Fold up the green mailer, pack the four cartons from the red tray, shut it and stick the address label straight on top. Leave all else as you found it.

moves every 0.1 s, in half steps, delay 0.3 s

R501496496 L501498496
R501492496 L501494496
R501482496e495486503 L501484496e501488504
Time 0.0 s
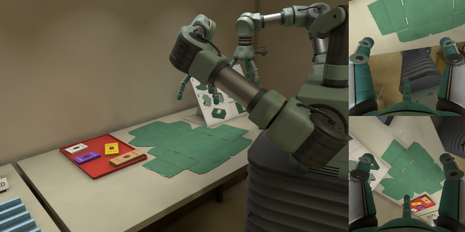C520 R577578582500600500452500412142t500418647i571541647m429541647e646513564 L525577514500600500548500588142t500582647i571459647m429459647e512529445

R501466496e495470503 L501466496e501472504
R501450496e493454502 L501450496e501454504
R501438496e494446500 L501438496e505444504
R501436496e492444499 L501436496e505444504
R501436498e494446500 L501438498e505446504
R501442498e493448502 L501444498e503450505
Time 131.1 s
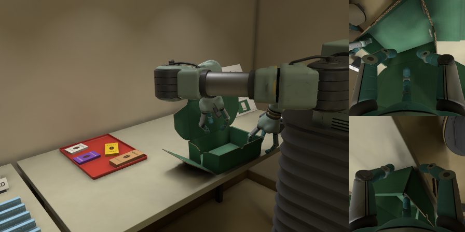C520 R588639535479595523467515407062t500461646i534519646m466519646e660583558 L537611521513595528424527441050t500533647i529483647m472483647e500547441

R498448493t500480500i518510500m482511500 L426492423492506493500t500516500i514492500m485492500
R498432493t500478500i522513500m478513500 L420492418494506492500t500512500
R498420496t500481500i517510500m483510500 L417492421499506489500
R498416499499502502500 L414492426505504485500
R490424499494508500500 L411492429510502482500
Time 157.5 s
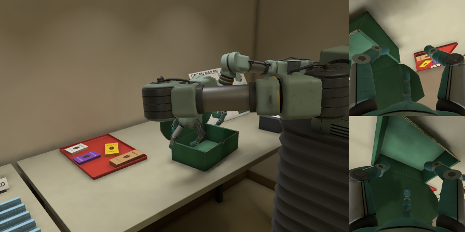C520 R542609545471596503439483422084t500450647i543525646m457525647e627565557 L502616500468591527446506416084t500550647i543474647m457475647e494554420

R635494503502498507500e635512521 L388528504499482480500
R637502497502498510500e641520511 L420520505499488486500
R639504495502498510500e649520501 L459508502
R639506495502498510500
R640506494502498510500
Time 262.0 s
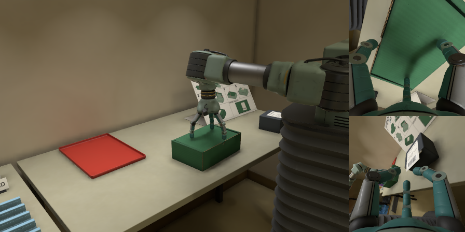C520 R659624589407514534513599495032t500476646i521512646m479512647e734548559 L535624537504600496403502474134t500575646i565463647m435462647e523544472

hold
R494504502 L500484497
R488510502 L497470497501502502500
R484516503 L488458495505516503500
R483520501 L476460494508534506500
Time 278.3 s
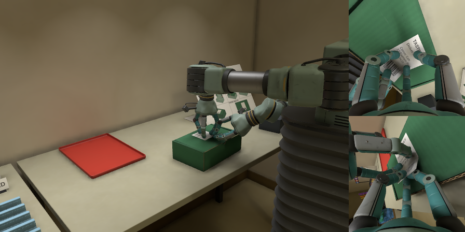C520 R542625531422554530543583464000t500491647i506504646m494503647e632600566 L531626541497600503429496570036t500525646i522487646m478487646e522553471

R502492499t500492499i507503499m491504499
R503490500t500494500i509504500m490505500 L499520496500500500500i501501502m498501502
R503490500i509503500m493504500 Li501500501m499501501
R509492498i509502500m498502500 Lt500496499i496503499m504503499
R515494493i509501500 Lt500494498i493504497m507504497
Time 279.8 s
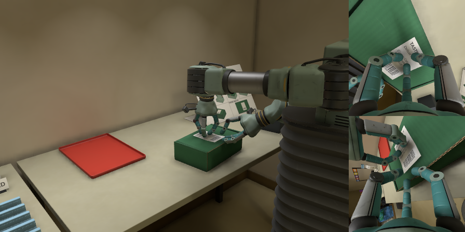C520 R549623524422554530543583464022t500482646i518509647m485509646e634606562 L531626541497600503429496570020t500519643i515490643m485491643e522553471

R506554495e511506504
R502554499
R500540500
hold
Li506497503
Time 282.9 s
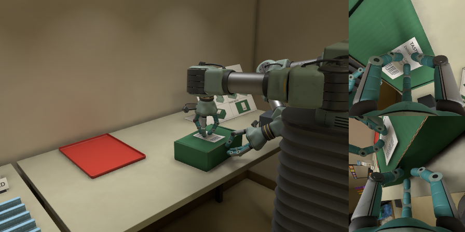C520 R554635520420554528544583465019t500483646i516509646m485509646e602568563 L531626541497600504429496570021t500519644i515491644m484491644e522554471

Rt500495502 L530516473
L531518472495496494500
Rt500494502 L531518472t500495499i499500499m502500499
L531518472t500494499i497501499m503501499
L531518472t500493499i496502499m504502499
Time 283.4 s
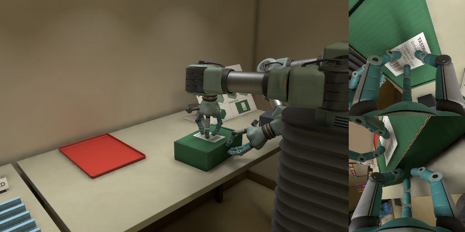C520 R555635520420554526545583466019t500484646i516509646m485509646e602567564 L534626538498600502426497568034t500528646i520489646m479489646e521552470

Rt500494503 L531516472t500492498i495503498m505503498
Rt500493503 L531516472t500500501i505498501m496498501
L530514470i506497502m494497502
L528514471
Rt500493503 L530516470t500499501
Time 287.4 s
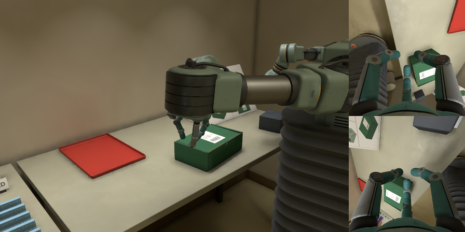C520 R600602578468591526544538419021t500482647i516509646m485509646e683555589 L512600468486596523411477540036t500526647i522488646m478487647e509539385

hold
hold
hold
hold
hold
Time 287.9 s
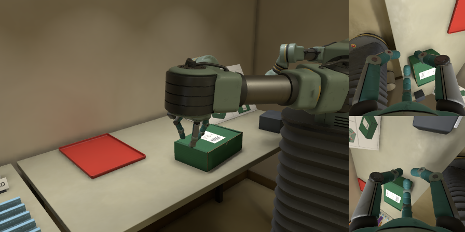C520 R600602578468591526545538419021t500482647i516509646m485509646e683555589 L512600468486596523411477540036t500526647i522488646m478487647e509539385

hold
hold
hold
hold
hold
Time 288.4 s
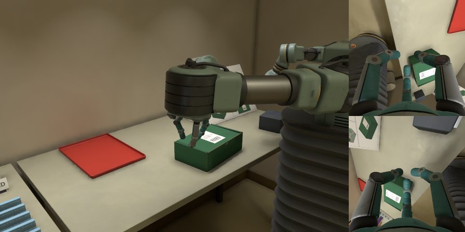C520 R600602578468591526545538419021t500482647i516509646m485509646e683555589 L512600468486596523411477540036t500526647i522488646m478487647e509539385

done
